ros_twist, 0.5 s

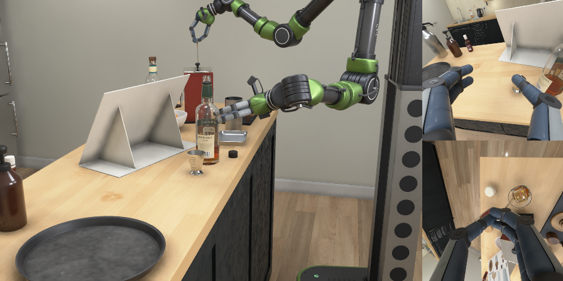R 726 -536 1253, 42 1 -91, -91 -2 -42, 0, tips 0 -4 144, 12 3 146, -12 3 146. L 523 448 1129, 94 0 -33, -9 -96 -26, 68, tips 0 43 145, 12 -42 147, -12 -42 146. Base. Camera 414 1875 1491, 10 -95 -29, -100 -10 -1

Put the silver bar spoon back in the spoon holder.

right_twist: {linear: {x: -0.022, y: -0.009, z: 0.000}, angular: {x: 0.00, y: 0.00, z: 0.00}}
right_gripper: {position: 0.000}
right_thumb: {thumb_x: 0.000, thumb_y: 0.000, thumb_z: 0.000}
right_index: {index_x: 0.000, index_y: 0.000, index_z: 0.000}
right_middle: {middle_x: 0.000, middle_y: 0.000, middle_z: 0.000}
left_twist: {linear: {x: 0.001, y: 0.000, z: 0.000}, angular: {x: 0.00, y: 0.00, z: 0.00}}
left_gripper: {position: 0.068}
left_thumb: {thumb_x: 0.000, thumb_y: 0.000, thumb_z: 0.000}
left_index: {index_x: 0.000, index_y: 0.000, index_z: 0.000}
left_middle: {middle_x: 0.000, middle_y: 0.000, middle_z: 0.000}
cmd_vel: {linear: {x: 0.000, y: 0.000}, angular: {z: 0.000}}
